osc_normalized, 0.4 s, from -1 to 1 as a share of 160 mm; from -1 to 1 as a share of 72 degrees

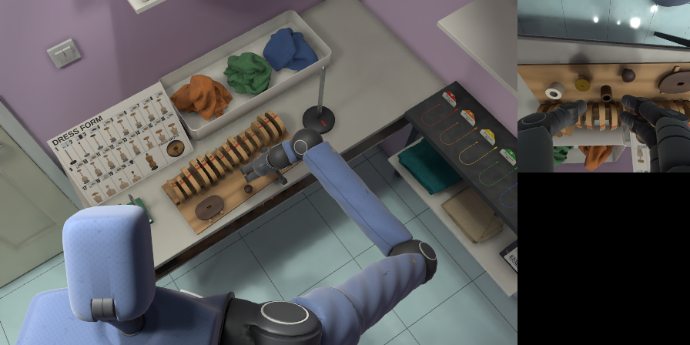R 731 -61 115, 29 35 -89, -68 73 7, 57, tips 0 -40 176, 15 39 178, -15 39 178. Base. Camera -58 -271 1668, 44 12 -89, 16 -99 -5

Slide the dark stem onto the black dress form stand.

[0.034, 0.072, -0.083, -0.030, -0.027, 0.031, 0.25, 0.000, 0.000, 0.000, 0.000, 0.000, 0.000, 0.000, 0.000, 0.000, 0.000, 0.000, 0.000]
